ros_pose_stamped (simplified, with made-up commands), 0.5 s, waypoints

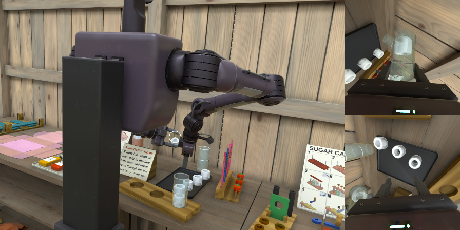R 440 -36 139, 30 23 -93, -88 -32 -36, 62. L 545 75 190, 72 -62 -32, 49 13 86, 58. Base. Camera -614 -506 570, 87 46 -19, 48 -88 7
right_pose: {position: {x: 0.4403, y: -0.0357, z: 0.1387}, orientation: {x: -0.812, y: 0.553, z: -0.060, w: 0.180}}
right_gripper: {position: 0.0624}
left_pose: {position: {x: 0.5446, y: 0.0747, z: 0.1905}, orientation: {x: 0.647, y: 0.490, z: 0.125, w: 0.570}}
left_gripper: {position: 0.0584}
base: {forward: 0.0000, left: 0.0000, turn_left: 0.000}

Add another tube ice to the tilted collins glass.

right_pose: {position: {x: 0.4340, y: -0.0607, z: 0.0730}, orientation: {x: -0.826, y: 0.564, z: 0.001, w: 0.001}}
left_pose: {position: {x: 0.5445, y: 0.0749, z: 0.1909}, orientation: {x: 0.647, y: 0.490, z: 0.125, w: 0.571}}
left_gripper: {position: 0.0473}
